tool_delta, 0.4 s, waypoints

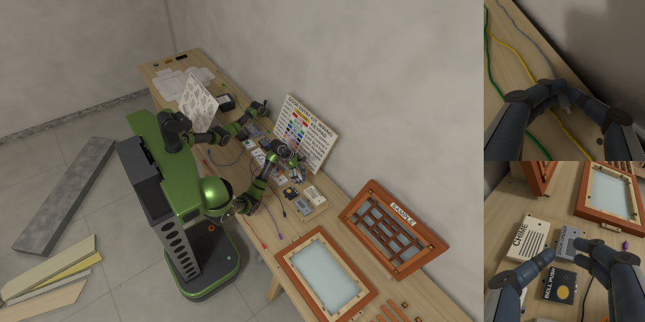R 326 1198 806, 41 64 -65, -65 -30 -70, 21, tips 0 -20 146, 12 19 146, -12 19 146. L 140 1341 1515, -12 70 70, 95 28 -11, 3, tips 0 11 144, 12 -5 146, -12 -13 146. Base. Camera 1360, 0 79 62, 100 0 0

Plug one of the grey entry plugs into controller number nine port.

R512505506500500500500t500500499i500500500m500501500 L509496491498505497497t500478488i500517490m500523490 B500500500
